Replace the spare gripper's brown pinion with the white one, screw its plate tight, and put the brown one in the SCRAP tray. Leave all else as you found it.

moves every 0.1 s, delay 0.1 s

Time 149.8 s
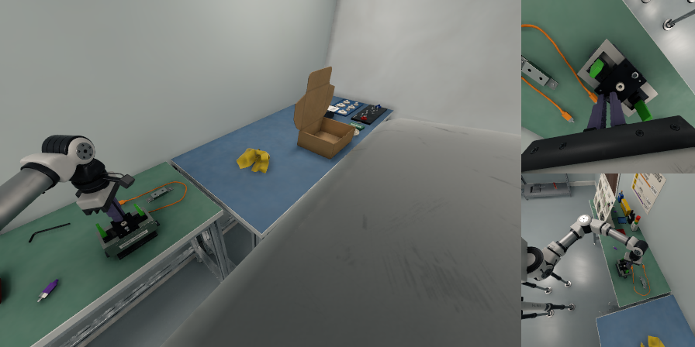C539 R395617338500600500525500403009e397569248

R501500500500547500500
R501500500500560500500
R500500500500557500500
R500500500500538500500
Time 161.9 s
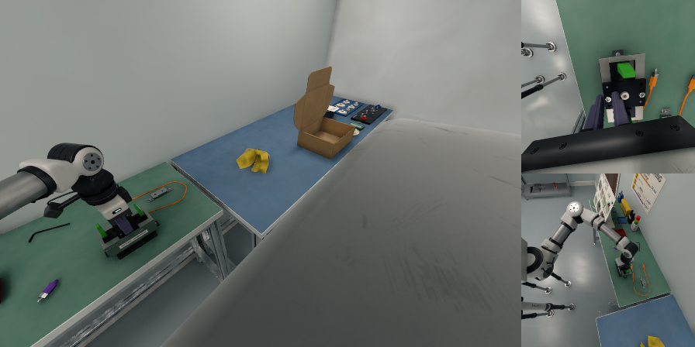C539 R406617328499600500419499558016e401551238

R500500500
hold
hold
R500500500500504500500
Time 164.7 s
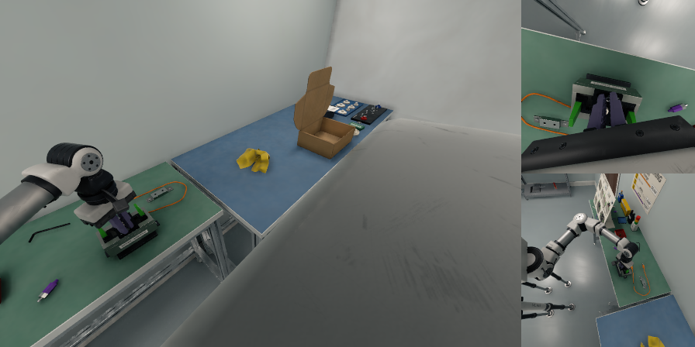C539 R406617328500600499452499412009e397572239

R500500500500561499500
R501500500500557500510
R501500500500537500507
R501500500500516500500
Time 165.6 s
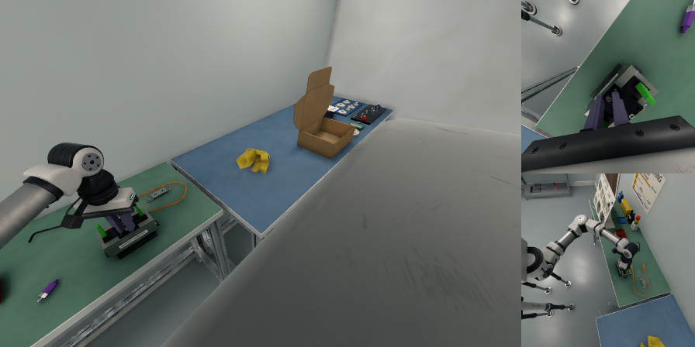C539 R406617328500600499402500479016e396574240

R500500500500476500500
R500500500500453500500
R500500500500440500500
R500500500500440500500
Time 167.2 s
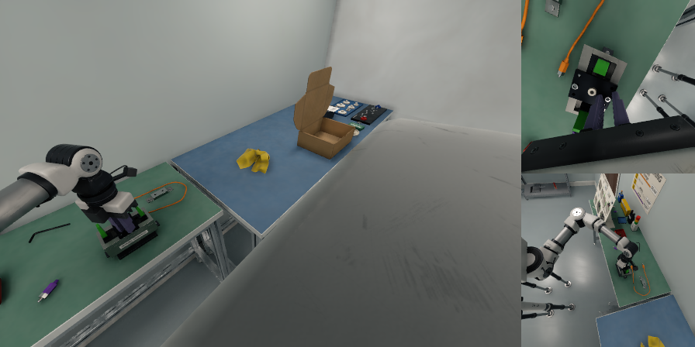C539 R406617328500600500600500499016e398562237

R500500500500440500500
R499500500500440501500
R500500500500439501500
R500499500500439500500
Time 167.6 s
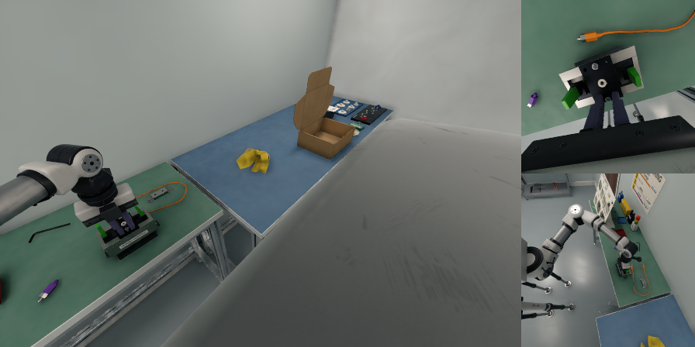C539 R406617328499600501568500573016e400556237

R500500500500439500500e502495500
R500500500500440500500e500501500
R500500500500440500500
R500499500500439500500e499503501
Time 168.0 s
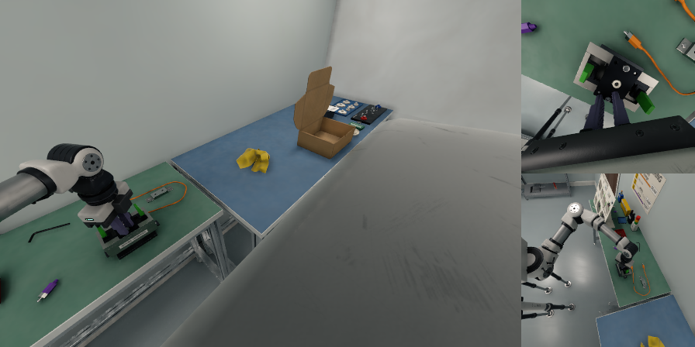C539 R406617328499600500491500600016e401553237

R500499499500439500500e499503501
R500501500500443500500
R500500500500463500500
R500500500500484500500
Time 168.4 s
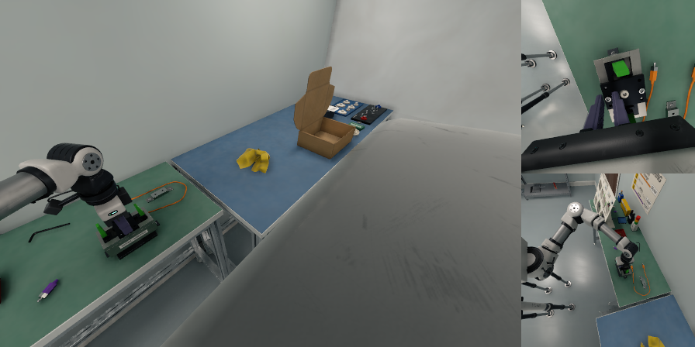C539 R406617328499600500422500563016e401552238

hold
R500500500500500500484
hold
hold
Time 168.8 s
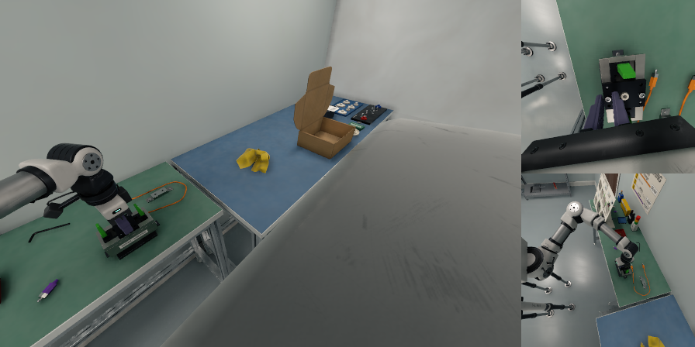C539 R406617328499600500419500558016e401551238

hold
hold
hold
R500500500500504500500
R500500500500523500500
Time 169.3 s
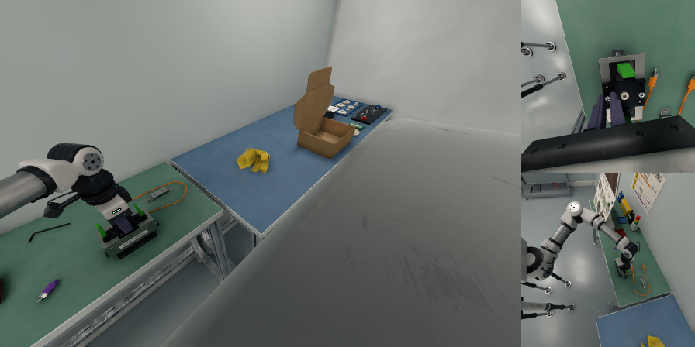C539 R406617328499600500419499558009e401551238

R500500500500545500500
R500500500500558500500e494518499
R500500500500560500500
R500500500500560500500
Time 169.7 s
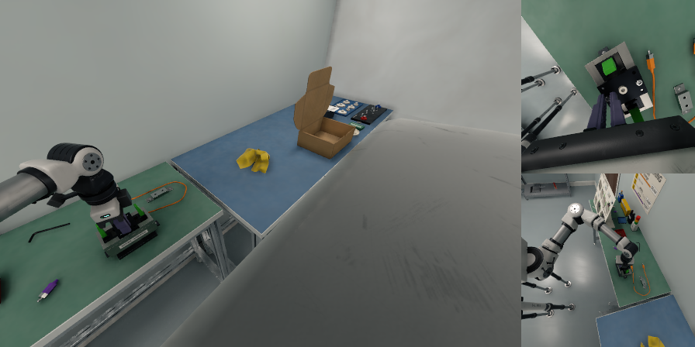C539 R406617328499600500457500590009e400555237

R500500500500561500500
R500500500500561500500
R500500500500561500500
R500500500500560500500
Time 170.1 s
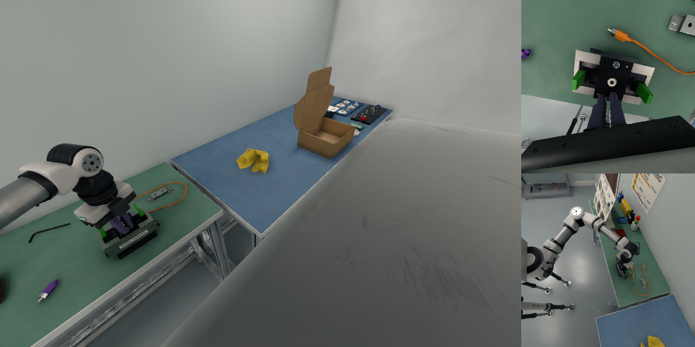C539 R406617328499600501548500588009e398562237

R500500500500560500500
R501500500500561500500e497516500
R501500500500561499500
R501500500500561499500
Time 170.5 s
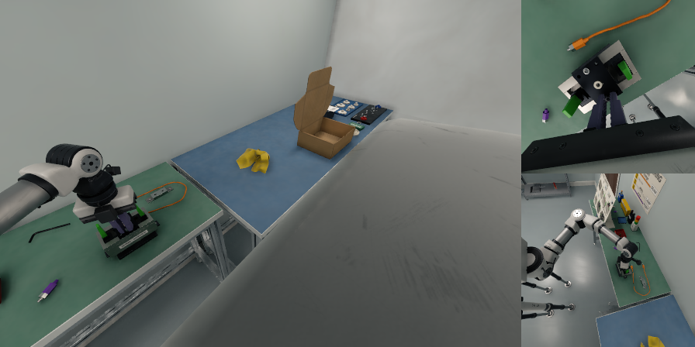C539 R406617328499600501597500523009e397567237

R501500500500560500500
R501500500500561500500
R501500500500561500500
R501500500500561499500
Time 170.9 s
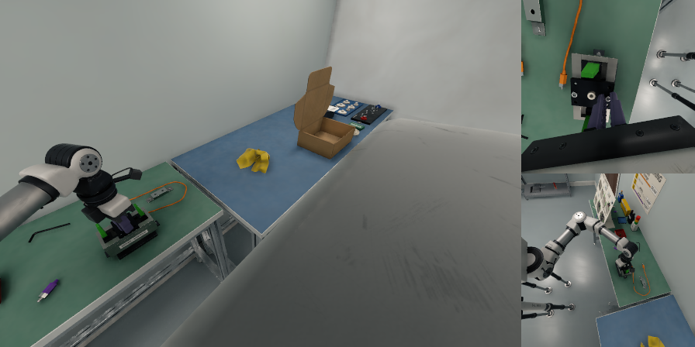C539 R406617328500600501588500452009e397570238

R501500500500560499500
R501500500500560500500
R501500500500561500500
R501500500500561500500e501492501
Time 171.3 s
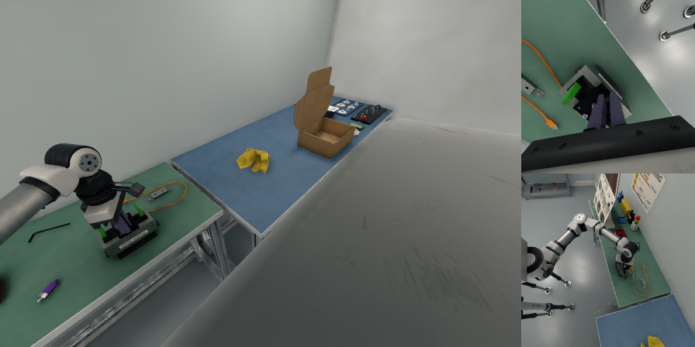C539 R406617328501600500513500401009e397573239

R501500500499561500500
R501500500499561500500
R501500500500561500500
R501500500500560499500
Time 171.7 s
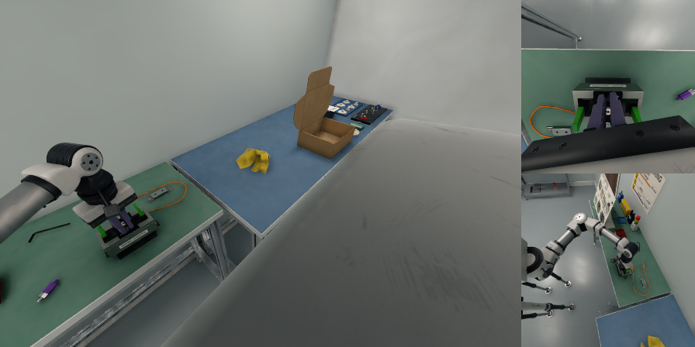C539 R406617328500600499435499424009e397572239

R501500500500557499510
R501500500500538500507
R501500500500516500500
hold
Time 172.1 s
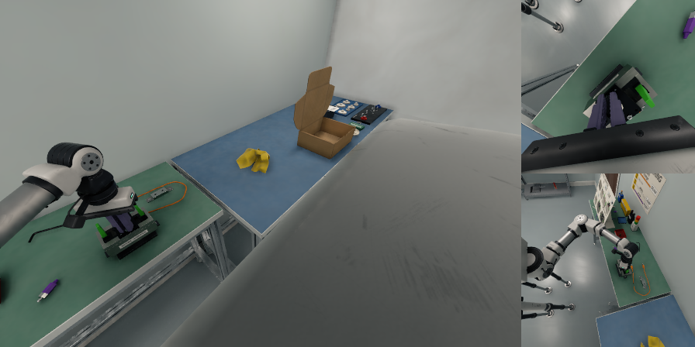C539 R406617328500600499403500477013e397574239

hold
hold
hold
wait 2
R499500500500477500500
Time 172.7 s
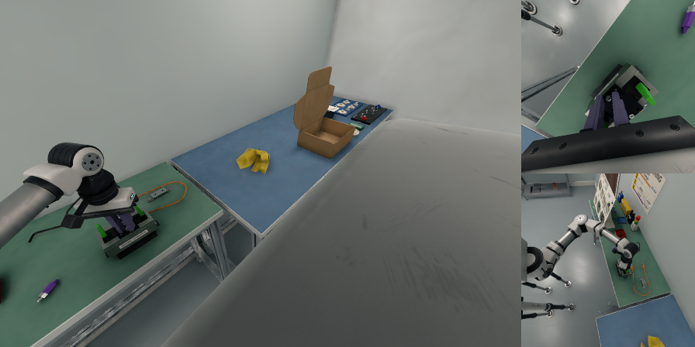C539 R406617328500600499402500479016e396574240

R500500500500453500500
R500500500500440500500
R500500500500440500500
R500500500500440500500
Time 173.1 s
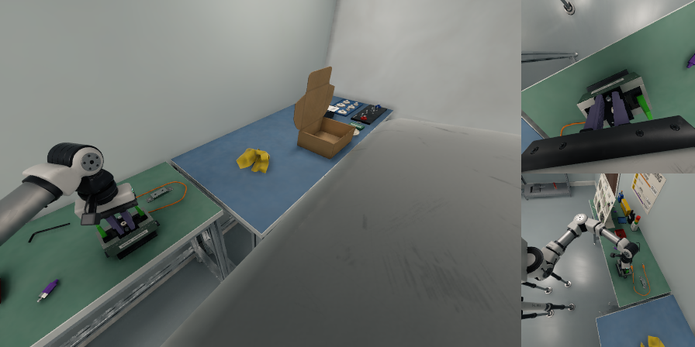C539 R406617328500600499432500427016e397571239

R500500500500439500500
R500500500500439500500
R500500500500439500500
R500500500500440500500
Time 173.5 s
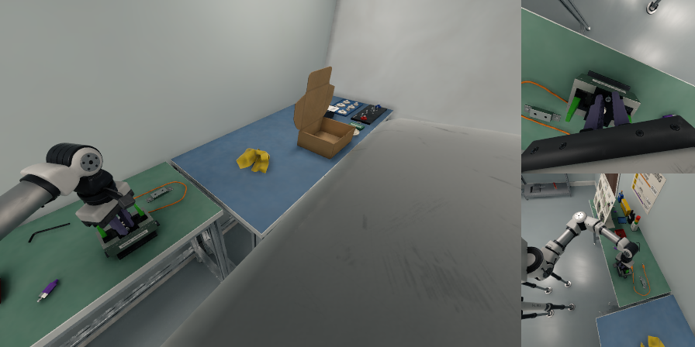C539 R406617328501600500509500400016e397567238

R500500500500440500500e501494498
R500500500500439500500
R500500500500439500500
R500500500500439500500
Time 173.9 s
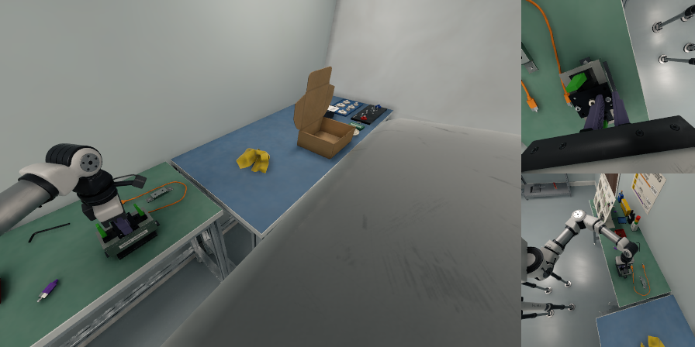C539 R406617328501600500580500440016e398564238

R500500500500440500500
R500500500500440500500
R500500500500439500500
R500500500500439500500
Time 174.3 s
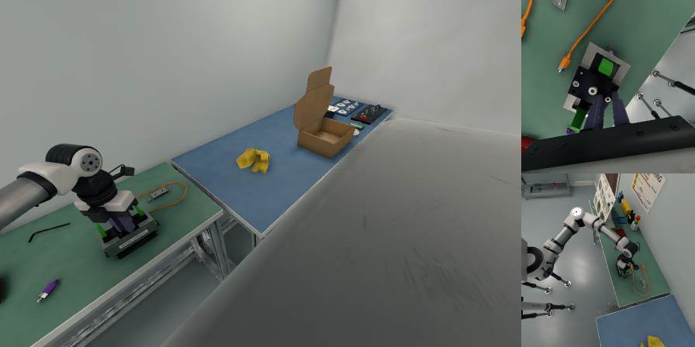C539 R406617328500600501600499509016e399560237

R499500500500439500500
R500500500500440501500
R500500499500440501500
R501500500500440500500e501496500
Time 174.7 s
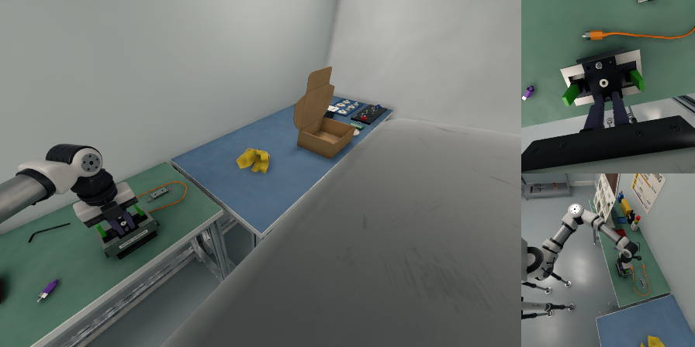C539 R406617328499600501551500586016e401552237

R499500500500439500500e498505499
R499500500500439500500
R500500500500439500500e501498501
R501499500500440500500e500501501
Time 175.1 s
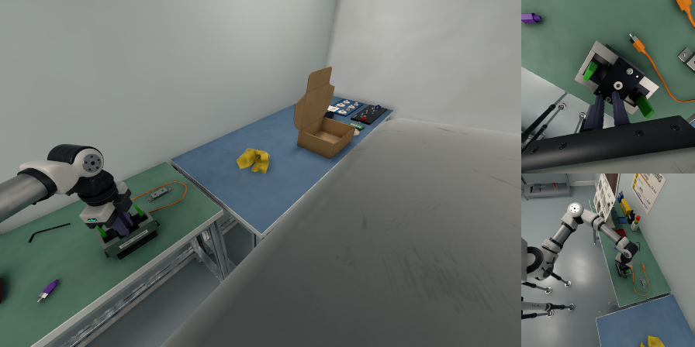C539 R406617328499600500471500596016e401552238

R500500500500444500500
R499500500500463500500
R500500500500484500500
hold
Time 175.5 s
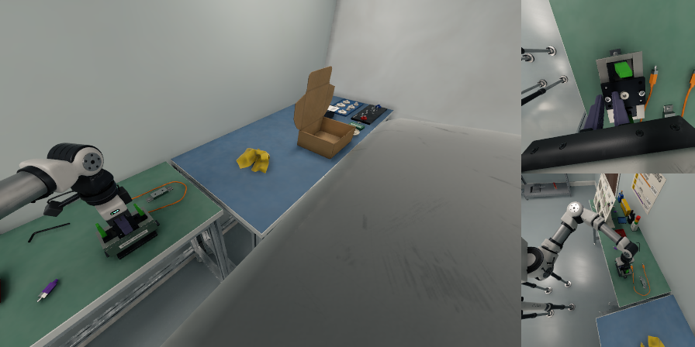C539 R406617328499600500419499559016e401551238

R500500500500500500484
hold
hold
hold
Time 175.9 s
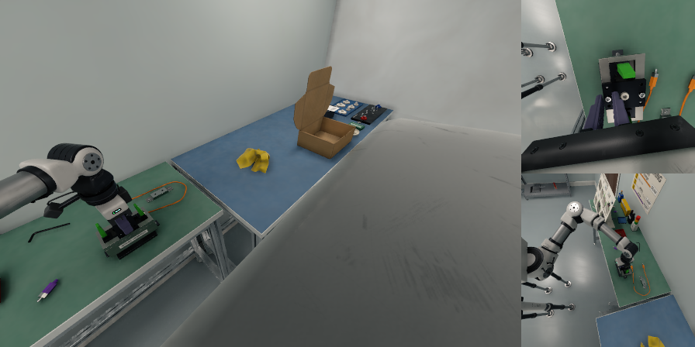C539 R406617328499600500419499559010e401551238

hold
hold
R500500500500504500500
R500500500500523500500
R500500500500545500500
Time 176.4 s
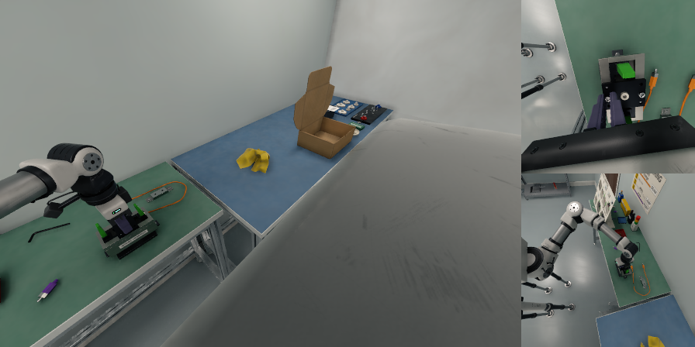C539 R406617328499600500422499562009e401552238

R500500500500558500500e494517499
R500500500500560500500
R500500500500560500500
R501500500500560500500
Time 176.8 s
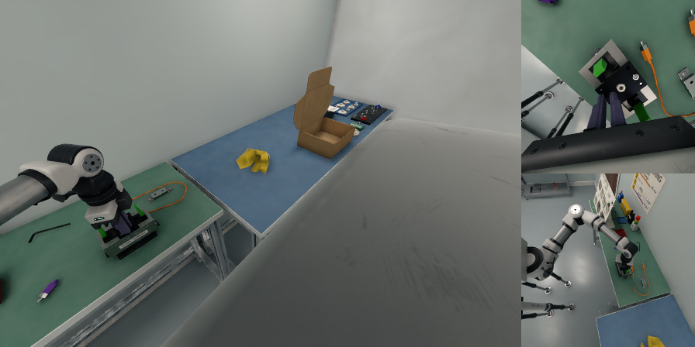C539 R406617328499600500487500599009e399558237

R501500500500561500500
R501500500500561500500
R501500500500561500500
R501500500500560500500e497515501
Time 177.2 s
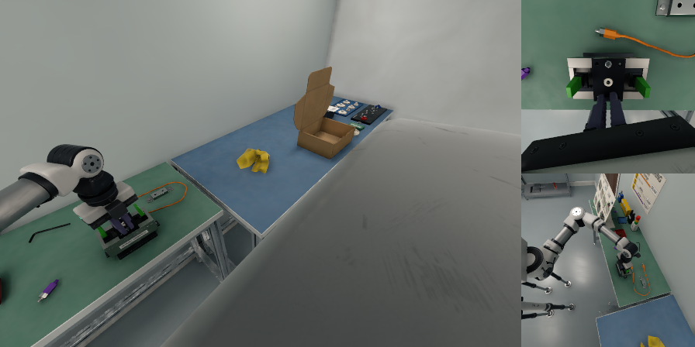C539 R406617328499600501557500582009e398562237

R501500500500560500500
R501500500500561500500
R501500500500561500500
R501500500499561500500
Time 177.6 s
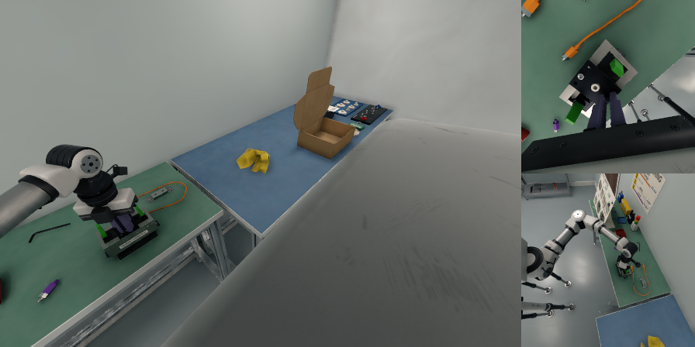C539 R406617328500600501600500502009e397568237

R501500500499561500500
R501500500500561499500
R501500500500560499500
R501500500500560499500
